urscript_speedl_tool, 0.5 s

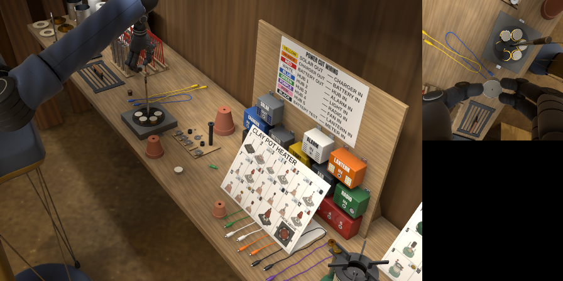R -313 1197 2012, -5 100 4, -56 0 -83, 28, tips 0 -28 160, 15 23 160, -15 23 160. Base. Camera 1439, 1 63 78, 100 -1 0

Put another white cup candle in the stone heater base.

speedl(in_tool([-0.005, 0.000, 0.032, -0.05, 0.01, -0.71]), a=5)
rq_move(233)
set_thumb([0.000, 0.000, 0.000])
set_index([0.000, 0.000, 0.000])
set_middle([0.000, 0.000, 0.000])
set_base([0.000, 0.000, 0.000])
